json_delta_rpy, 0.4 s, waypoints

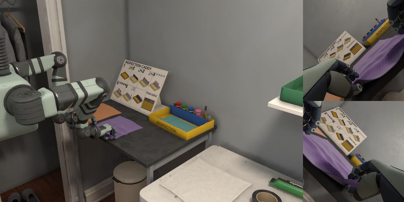R 501 -15 21, 50 14 -85, 86 7 51, 14, tips 13 28 102, 18 52 104, 3 57 105, -10 54 102. L 492 149 21, 52 -9 -85, -86 -5 -51, 15, tips 13 -28 103, 17 -54 105, 3 -57 105, -10 -54 102. Base. Camera -185 -1155 757, 60 70 -38, 76 -65 0

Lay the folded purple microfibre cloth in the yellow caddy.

{"right": {"position": {"x": -0.1, "y": 0.2, "z": -0.1}, "grip": 0.24, "thumb": {"thumb_x": -0.9, "thumb_y": -5.6, "thumb_z": 2.5}, "index": {"index_x": 0.0, "index_y": 3.2, "index_z": 1.4}, "middle": {"middle_x": 0.0, "middle_y": -0.9, "middle_z": 1.2}, "ring": {"ring_x": 0.0, "ring_y": 2.0, "ring_z": 0.0}}, "left": {"position": {"x": -0.3, "y": 0.2, "z": -0.2}, "grip": 0.25, "thumb": {"thumb_x": -0.2, "thumb_y": 5.3, "thumb_z": 1.2}, "index": {"index_x": 1.0, "index_y": -2.1, "index_z": 0.5}, "middle": {"middle_x": 0.0, "middle_y": 0.7, "middle_z": 0.4}, "ring": {"ring_x": 0.0, "ring_y": -2.4, "ring_z": 0.0}}}
